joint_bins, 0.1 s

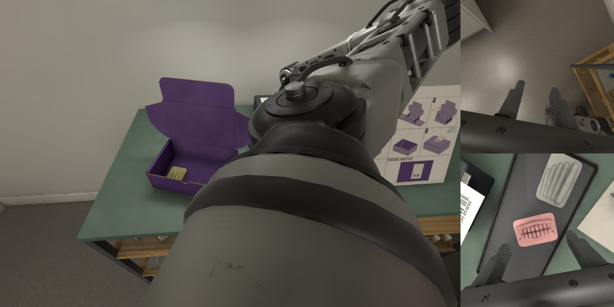R joints 67 120 -107 88 -84 52 -105, 86 -684 68, -5 -14 -99, -95 32 0, 86. L joints 72 63 -76 96 78 -74 16, 506 323 142, 26 -8 -96, -28 -96 1, 40. Torso joints 437. Base. Head -69 46. Camera 69 -75 512, 25 -65 -72, -93 -36 0

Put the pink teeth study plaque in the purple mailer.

128 127 127 127 129 127 128 200 128 128 128 128 128 128 128 93 128 128 128 128 128 128
